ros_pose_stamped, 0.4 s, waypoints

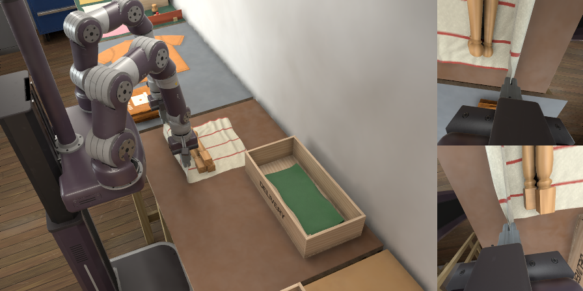R 292 -3 897, 0 1 -100, 100 0 0, 3. L 291 282 894, 0 0 -100, -100 0 0, 2. Base. Camera 67 -1070 1923, 24 71 -66, 93 -37 -6
right_pose: {position: {x: 0.2924, y: -0.0031, z: 0.8966}, orientation: {x: -0.705, y: -0.709, z: -0.004, w: 0.003}}
right_gripper: {position: 0.0029}
left_pose: {position: {x: 0.2912, y: 0.2819, z: 0.8937}, orientation: {x: -0.707, y: 0.707, z: 0.000, w: 0.002}}
left_gripper: {position: 0.0022}
base: {forward: 0.0000, left: 0.0000, turn_left: 0.000}

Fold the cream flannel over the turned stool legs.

right_pose: {position: {x: 0.3671, y: -0.0040, z: 0.9112}, orientation: {x: -0.706, y: -0.709, z: -0.001, w: -0.001}}
right_gripper: {position: 0.0000}
left_pose: {position: {x: 0.3638, y: 0.2809, z: 0.9084}, orientation: {x: -0.707, y: 0.707, z: -0.001, w: 0.002}}
left_gripper: {position: 0.0000}
